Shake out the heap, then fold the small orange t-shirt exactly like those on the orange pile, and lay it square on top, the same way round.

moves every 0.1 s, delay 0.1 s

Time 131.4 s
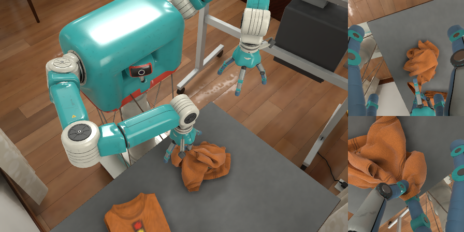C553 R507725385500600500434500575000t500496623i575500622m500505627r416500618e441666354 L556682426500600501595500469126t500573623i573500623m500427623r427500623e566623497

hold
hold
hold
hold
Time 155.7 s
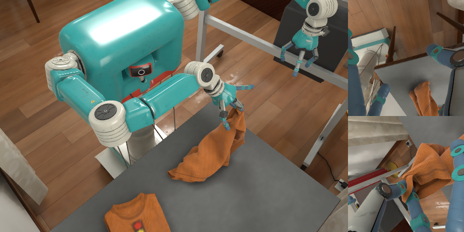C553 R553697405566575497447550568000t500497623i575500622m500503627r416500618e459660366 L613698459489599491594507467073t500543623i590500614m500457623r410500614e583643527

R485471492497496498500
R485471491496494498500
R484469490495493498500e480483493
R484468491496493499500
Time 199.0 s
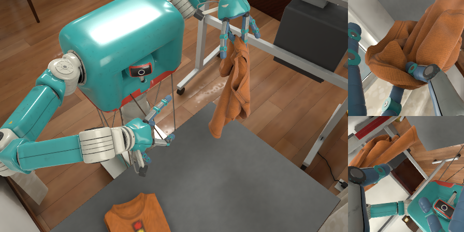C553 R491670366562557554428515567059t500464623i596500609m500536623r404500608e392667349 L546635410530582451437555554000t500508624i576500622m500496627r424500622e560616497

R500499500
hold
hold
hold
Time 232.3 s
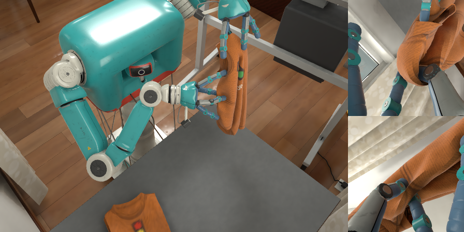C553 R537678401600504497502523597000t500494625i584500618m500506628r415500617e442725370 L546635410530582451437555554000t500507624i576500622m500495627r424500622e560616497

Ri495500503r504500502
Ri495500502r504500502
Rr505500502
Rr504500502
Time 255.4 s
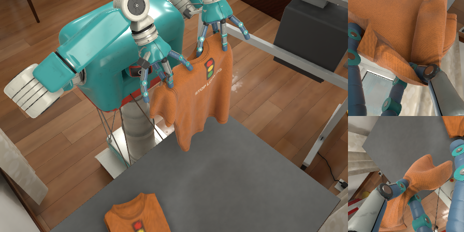C553 R496647389538586467447550569000t500495625i575500622m500507628r425500622e422627365 L536647423527587458474548584000t500507623i576500622m500495627r424500622e563618502

R487499512501500502500 L487499513502500501500
R486500512501500502500 L487500512502500501500
R487500511501500502500 L487500511502500501500
R487500511501500502500 L488500511502500501500
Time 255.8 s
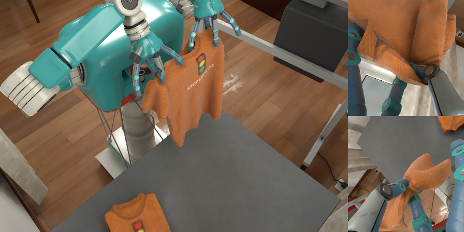C553 R491647394536588469446547570000t500495625i575500622m500506628r425500622e420626366 L530647428526588460473546585000t500507623i576500622m500495627r424500622e561616504

R487499511501500502500 L488499512502500501500
R488499511502500501500 L488499512
R489500510502500501500e491494504 L488499511501500501500
R489500509e489491506 L489500510502500501500
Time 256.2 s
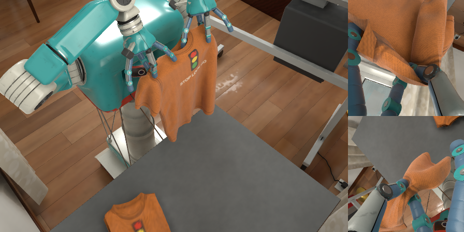C553 R486648399534589471445544571000t500495625i575500622m500506628r425500622e418625367 L525647433525589462473544586000t500507623i576500622m500495627r424500622e560615505

R489499509501500502500e491492506 L490500509502500501500
R490499509 L491500509
R492500507 L492499508501500501500
R494499505500500501500 L495498505
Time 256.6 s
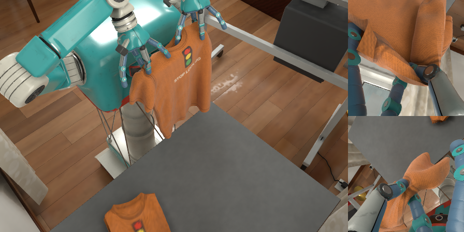C553 R481648402533590472444542571000t500495625i575500622m500506628r425500622e414622369 L521648437523590464472542587000t500507623i576500622m500495627r424500622e559614505

R497499502
hold
hold
hold
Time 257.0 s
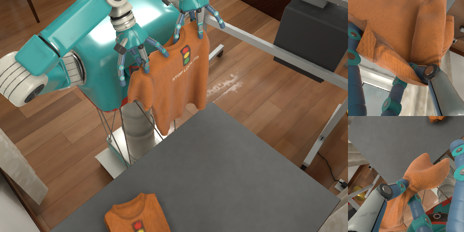C553 R481648403532591472444542571000t500495625i575500622m500506628r425500622e414621369 L520648437523591464472541587000t500507623i576500622m500495627r424500622e559613506

hold
hold
R500501500 L500502500e504506495
R500508500e507514495 L500508500e512522482
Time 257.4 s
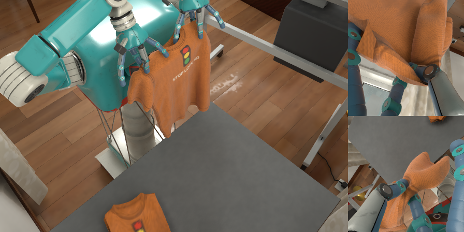C553 R481648403532591472443542571000t500495625i575500622m500506628r425500622e414622369 L520648437523591464472541587000t500507623i576500622m500495627r424500622e559613506

R500516500e512525492 L500516500e517538472
R501523499e512531491 L501523499e517545469
R500525499e510530492 L501526500e514544471
R499522501e509527494 L499522502e510539476
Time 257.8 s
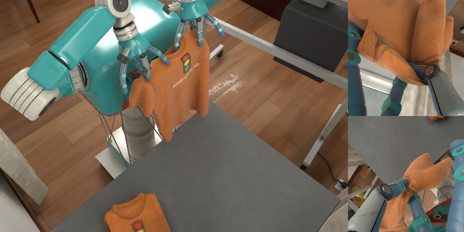C553 R481657403532591472443542571000t500495625i575500622m500506628r425500622e418631366 L520656437523591465472541587000t500507623i576500622m500495627r424500622e565627495

R499519501e508525495 L499519502e506535479
R499516501e508524496 L499516501e504533479
R498510501e507520498 L499510501e501529481
Re505511499 Le500517487
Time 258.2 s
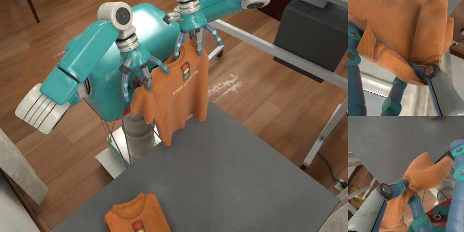C553 R481665403532591472443542571000t500495625i575500622m500506628r425500622e422642364 L520665437523591464472541587000t500507623i576500622m500495627r424500622e568643485

hold
L499498502
hold
hold
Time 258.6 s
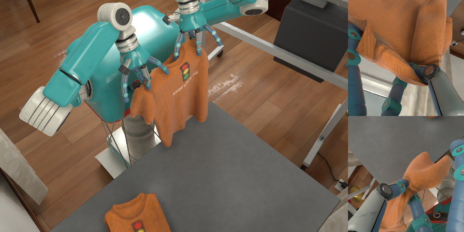C553 R481666403532591472443542571000t500495625i575500622m500506628r425500622e423644364 L520665438523591464472541587000t500507623i576500622m500495627r424500622e567647482

hold
hold
hold
hold
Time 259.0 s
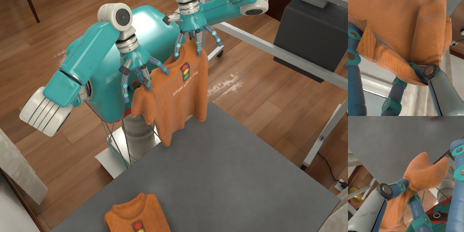C553 R481666403532591472443542571000t500495625i575500622m500506628r425500622e423644364 L520665437523591464472541587000t500507623i576500622m500495627r424500622e568647482

hold
hold
hold
hold
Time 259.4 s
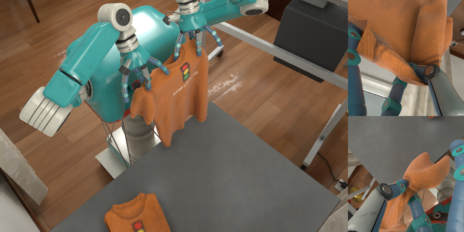C553 R481666403532591472443542571000t500495625i575500622m500506628r425500622e423644364 L520665437523591464472541587000t500507623i576500622m500495627r424500622e568647482

hold
hold
hold
hold
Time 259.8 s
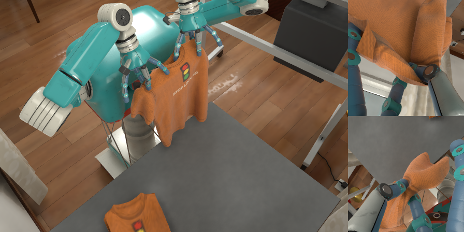C553 R481666403532591472443542571000t500495625i575500622m500506628r425500622e423644364 L520665437523591464472541587000t500507623i576500622m500495627r424500622e568647482

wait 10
B497500500
B486500500
R498498502 B472500500
B464500500
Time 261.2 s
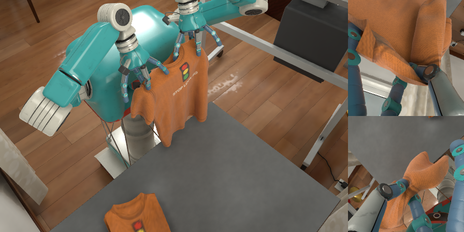C553 R480666404532591473443541571000t500495625i575500622m500506628r425500622e421644366 L519666438523591465472541587000t500507623i576500622m500495627r424500622e566647484

B466500500
B477500500
hold
hold
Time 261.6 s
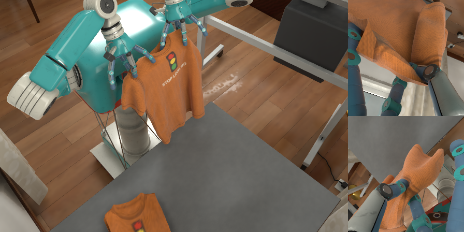C553 R469665415532590472444542571000t500495625i575500622m500507628r425500622e412644376 L509665450523590464472542587000t500507623i576500622m500495627r424500622e557647494

hold
hold
hold
hold
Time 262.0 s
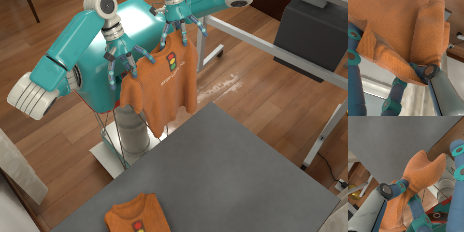C553 R470666415532591472443542571000t500495625i575500622m500507628r425500622e412644376 L509665450523591464472541587000t500507623i576500622m500495627r424500622e557647494

hold
hold
hold
hold
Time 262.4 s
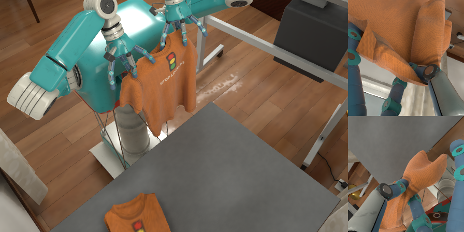C553 R470666415532591472443542571000t500495625i575500622m500507628r425500622e412644376 L509665450523591464472541587000t500507623i576500622m500495627r424500622e557647494

hold
hold
hold
R499505501501500501500e495499500 L499505501501500501500e502499505
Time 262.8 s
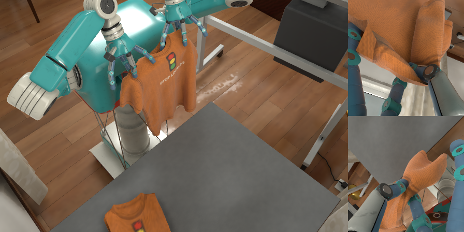C553 R470666415532591472443542571000t500495625i575500622m500507628r425500622e412644376 L509665450523591464472541587000t500507623i576500622m500495627r424500622e557647494

R500512501e491498500 L500512501502499501500e503497510
R500515500501500502500e489497500 L500515501502499501500e504497511
R499516500502500502500e490498500 L500516500502499502500e504497511
R499517500502500502500e495502498 L500517500502499502500e503498511
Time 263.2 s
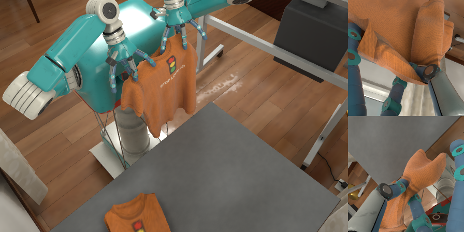C553 R470670415530592474443540572000t500495625i575500622m500507628r425500622e409644376 L509670450522592467471539587000t500507623i576500622m500495627r424500622e558646497

R500518500502500503500e500505496 L500518500502499502500e503499509
R500519500502500503500 L501519500502499502500e504502505
R500519500502500502500 L501519500503499502500
R500520499502500502500 L501520500503499502500
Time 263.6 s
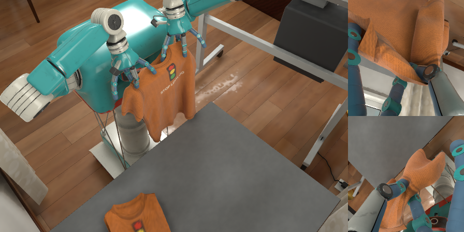C553 R470679415527593477441535573000t500495625i575500622m500507628r425500622e408645375 L509678449520593470468535588000t500507623i576500622m500495627r424500622e559646501

R501521499502500503500 L501521500503499503500
R501522500503500503500 L501522500503499503500
R501522499503500503500 L501522499503498502500
R500522498502500503500 L501522499503498502500
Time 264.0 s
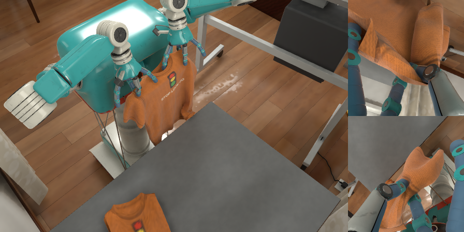C553 R471688415523595480440530574000t500495625i575500622m500507628r425500622e410649372 L510688449517595474466530589000t500507623i576500622m500495627r424500622e562651499

R500522499502500503500 L501522499503499503500
R501522500502500503500 L501523500503499503500
R501522499502500503500 L501523499502499502500
R501523498502500503500 L501522498502499502500e504510497
